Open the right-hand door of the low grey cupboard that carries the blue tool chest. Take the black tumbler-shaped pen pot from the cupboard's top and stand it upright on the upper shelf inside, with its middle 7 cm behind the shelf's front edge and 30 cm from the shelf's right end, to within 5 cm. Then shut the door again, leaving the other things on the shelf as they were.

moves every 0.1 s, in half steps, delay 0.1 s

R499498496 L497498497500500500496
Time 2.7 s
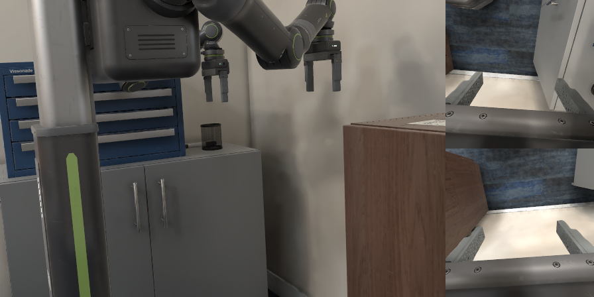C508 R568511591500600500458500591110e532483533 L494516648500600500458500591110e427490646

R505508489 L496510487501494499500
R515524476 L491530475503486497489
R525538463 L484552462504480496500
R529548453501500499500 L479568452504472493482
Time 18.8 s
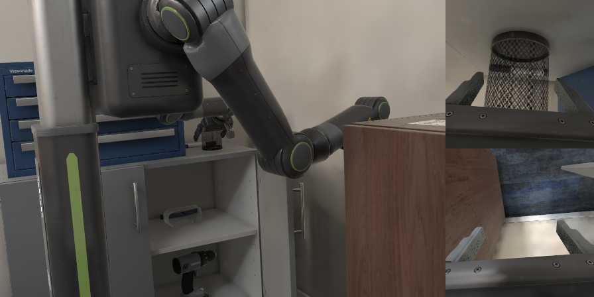C508 R587577542502600501458500591110e528537498 L482554735464559572411500455108e454516641

L500496497
hold
hold
L499496496
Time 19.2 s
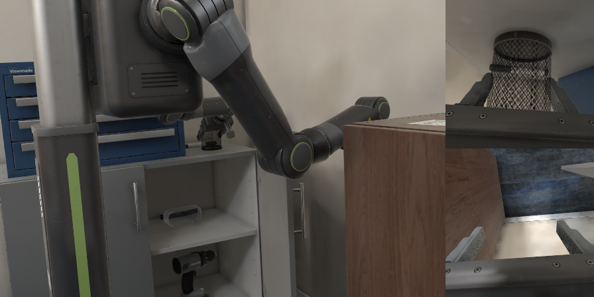C508 R587577542502600501458500591110e528537498 L483554736464559572411500455079e454516641

L499486496
L500474497
L499470499
L497472497
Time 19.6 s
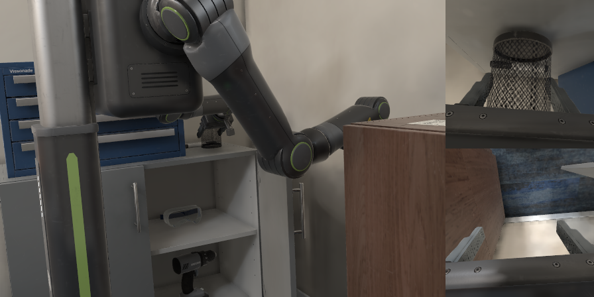C508 R587577542502600501458500591110e528537498 L483551736464559572411500455080e453516641

L499482496
hold
hold
L505496472
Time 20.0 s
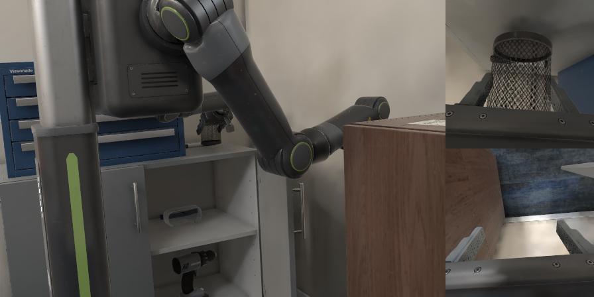C508 R587577542502600501458500591110e528537498 L483549735464559572411500455080e452515642

L512494442500502500500
L513492418500504500500
L517492402500504500500
L521494395500504500500
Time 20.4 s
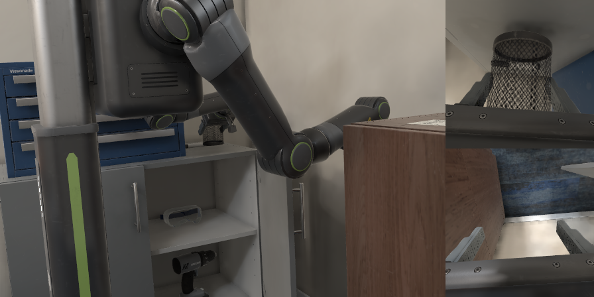C508 R587577542502600501458500591110e528537498 L485548722466559573410500457080e446520639

L521494395
L519494394501502501500
L519496394501504501500
L515508398500504500500
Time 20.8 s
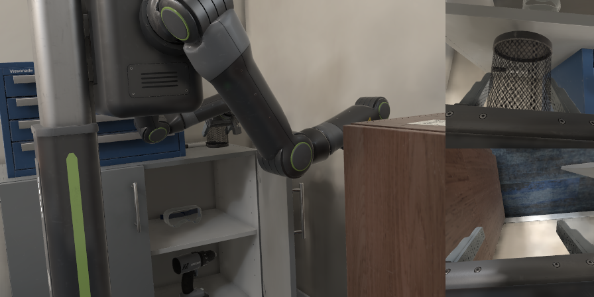C508 R587577542502600501458500591110e528537498 L490547699468559574408500460080e442530631

L508524408500504500500
L496550427500506500500
L484574445500506500500
L474588464500506500500
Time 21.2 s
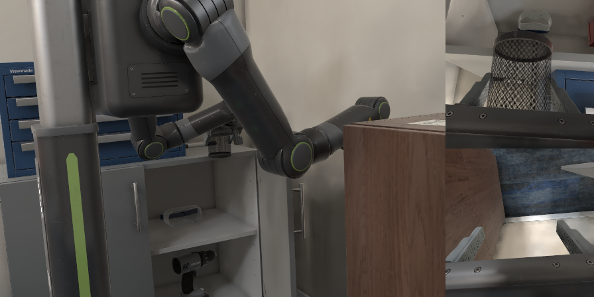C508 R587577542502600501458500591110e528537499 L491556681471559576407500464080e441541618

L470594476500506500500
L464596488500506500500
L459594494500506500500
L453590502500508500500
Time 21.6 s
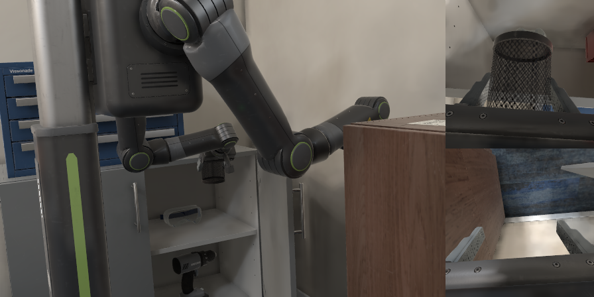C508 R587577542502600501458500591110e528537499 L484577677474559577405500468080e432547605

L448586511500508500500
L442580519499506499500
L440576528499506499500
L438572535500506500500
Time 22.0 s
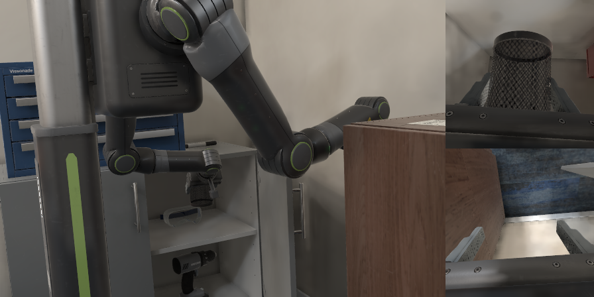C508 R587577542502600501458500591110e528537499 L472597681478559578404500473080e423548601

L437570536500506500500
L440566539500506500500
L441564541500504500500
L443564542500504500500
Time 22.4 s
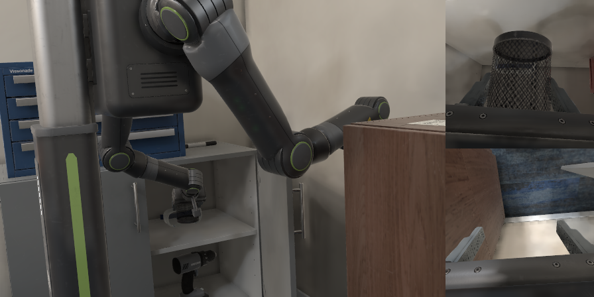C508 R587577542502600501458500591110e529537499 L458613690482559579403500477080e419546604

L448560542500504500500
L461558532
L473552522500502500500
L487538510
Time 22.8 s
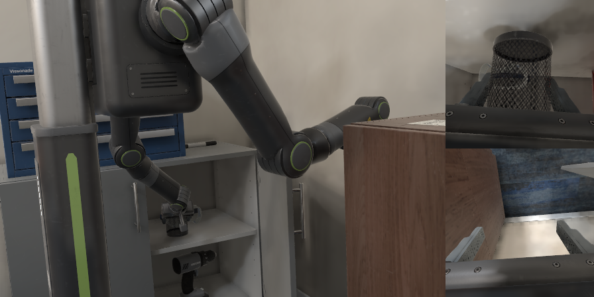C508 R587577542502600501458500591110e529537499 L448628698483559579402500480080e426545609

L497524500
L501510496
hold
hold
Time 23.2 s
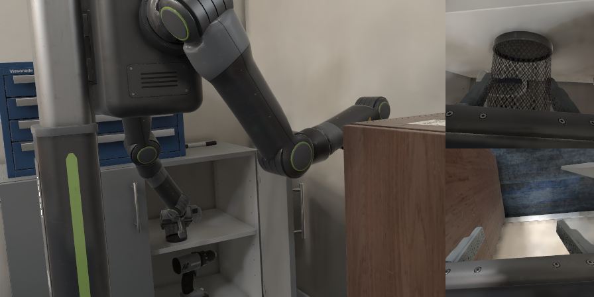C508 R587577542502600501458500591110e529537499 L447632699484558580402500480080e437544612

hold
L499504496499500499524
hold
hold
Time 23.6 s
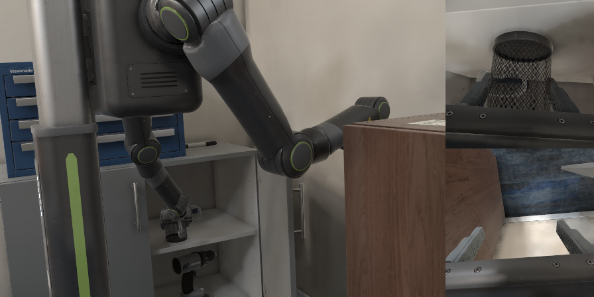C508 R587577542502600501458500591110e529537499 L447633699484559579402500480086e437544613

hold
hold
hold
hold
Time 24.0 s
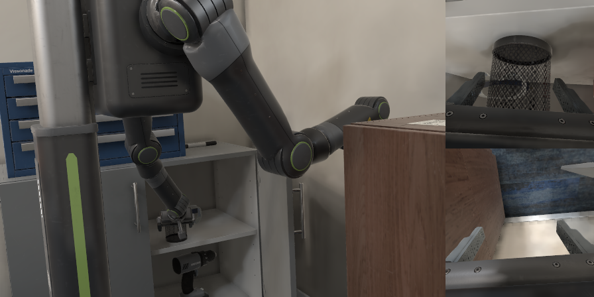C508 R587577542502600501458500591110e529537499 L447633699484559579402500480104e437544613

hold
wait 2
L500494497
hold
L499494499
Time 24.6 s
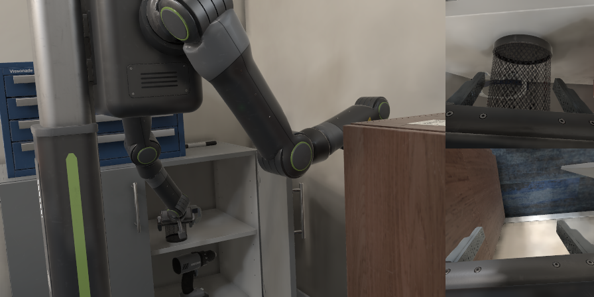C508 R587577542502600501458500591110e529537499 L447633699484559579402500480104e437544612

hold
hold
hold
L505492472
L510488443
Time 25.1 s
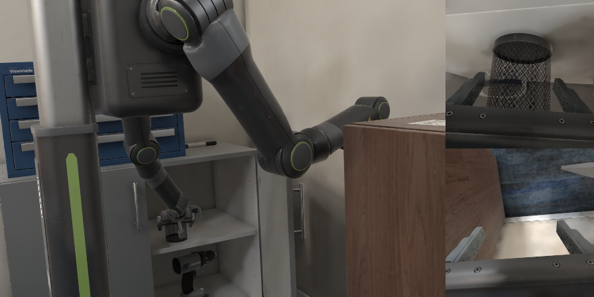C508 R587577542502600501458500591110e529537499 L447632699484559579402500480104e433545610

L513482421
L521476412500500500496
L533466415500502500500
L544456426497506500489
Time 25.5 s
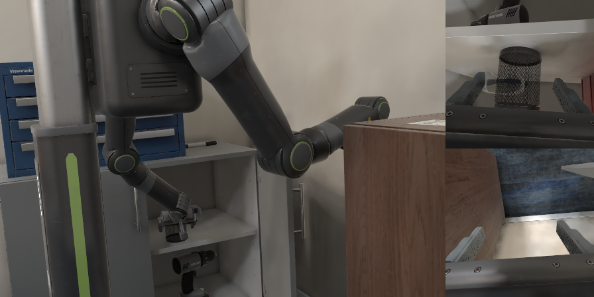C508 R587577542502600501458500591110e529537499 L450629684484559579402500480104e421548600

L554444438496508499500
L563432449496508499493
L567428456494508500500
L569428458493510499492
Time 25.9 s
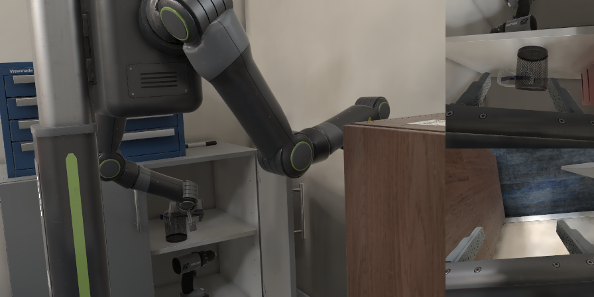C508 R587577542502600501458500591110e529537499 L462617669488562578401500485086e414550590

L569426458493510499500
L569426458494510500493
L569426458493510499500
L567426459493510499493
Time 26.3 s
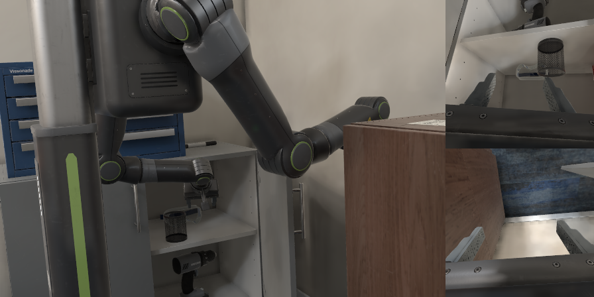C508 R587577542502600501458500591110e529537499 L477601660494566574400500493071e416552586

L569428458494508500500
L569428458494508500492
L567426456492510500500
L566426458492510500493
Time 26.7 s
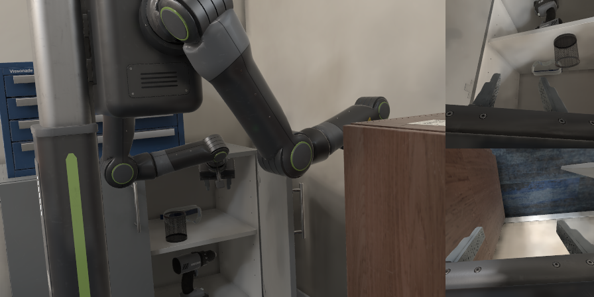C508 R587577542502600501458500591110e529537499 L493585650500571571400500500056e426554582

L569428458494508500500
L569432458494506500494
L574436461492502500500
L581442465492496500497
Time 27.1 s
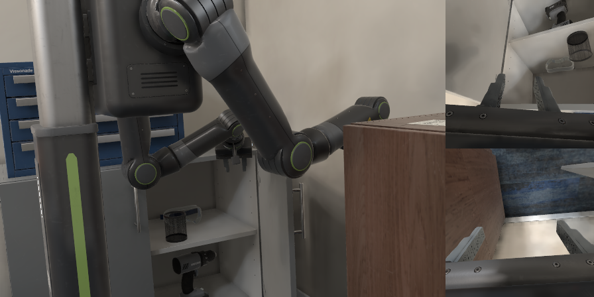C508 R587577542502600501458500591110e528537499 L508569641504575566400500506043e443555579

L587454470492488500500
L592464474492482500500
L596476479492474500500
L596486484493468499500
